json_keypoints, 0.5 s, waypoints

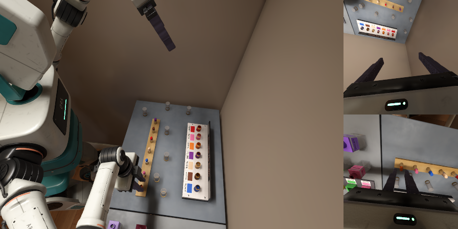R 362 -259 77, 24 -9 -97, 36 93 0, 29. L 533 39 550, 50 0 -87, 0 100 0, 128. Base. Camera 383 -514 858, 21 58 -79, 96 -28 5
{"right": {"points": [332.8, -248.4, 192.7, 353.0, -282.4, 76.8, 370.8, -236.5, 76.9]}, "left": {"points": [472.7, 39.1, 653.4, 532.9, 112.8, 549.3, 532.9, -35.2, 549.8]}, "base": [0.0, 0.0, 0.000]}

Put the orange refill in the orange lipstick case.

{"right": {"points": [333.1, -247.7, 153.2, 353.2, -281.7, 37.3, 371.0, -235.8, 37.3]}}
